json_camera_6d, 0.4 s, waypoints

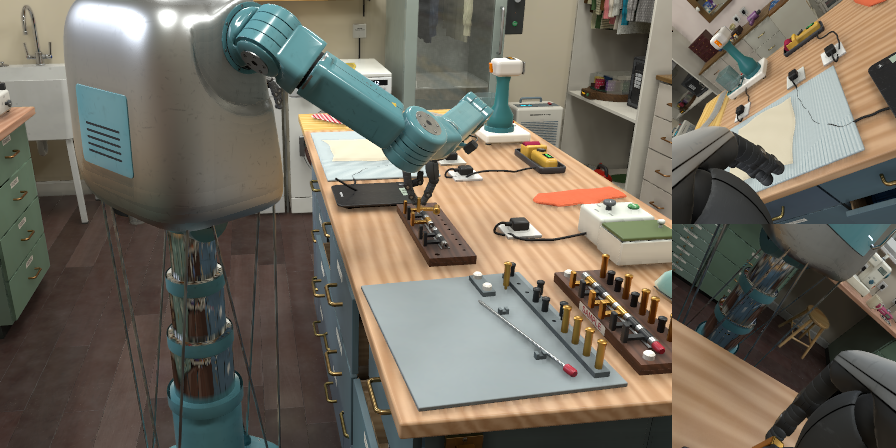R 183 -56 1524, 0 93 38, -98 -6 16, 0, tips 16 36 124, 17 53 125, 6 46 63. L -213 -328 1917, 0 93 38, -85 20 -49, 96, tips 15 12 123, 21 -106 124, 4 -106 125. Base. Camera 632, 0 -93 -37
{"right": {"position": [0.183, -0.056, 1.524], "rotation": [-0.173, 0.373, -0.911, -0.985, -0.062, 0.161], "gripper": 0.000, "thumb": [0.016, 0.036, 0.124], "index": [0.017, 0.053, 0.125], "middle": [0.006, 0.046, 0.063]}, "left": {"position": [-0.213, -0.328, 1.917], "rotation": [0.528, 0.319, -0.787, -0.849, 0.201, -0.489], "gripper": 0.096, "thumb": [0.015, 0.012, 0.123], "index": [0.021, -0.106, 0.124], "middle": [0.004, -0.106, 0.125]}, "base": [0.000, 0.000, 0.000]}

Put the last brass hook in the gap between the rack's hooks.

{"right": {"position": [0.183, -0.045, 1.561], "rotation": [0.087, 0.370, -0.925, -0.996, 0.035, -0.079], "gripper": 0.000, "thumb": [0.018, 0.048, 0.120], "index": [0.019, 0.041, 0.120], "middle": [0.006, 0.046, 0.063]}, "left": {"position": [-0.213, -0.328, 1.917], "rotation": [0.528, 0.318, -0.787, -0.849, 0.201, -0.488], "gripper": 0.096, "thumb": [0.015, 0.012, 0.123], "index": [0.021, -0.106, 0.124], "middle": [0.004, -0.106, 0.125]}, "base": [0.000, 0.000, 0.000]}
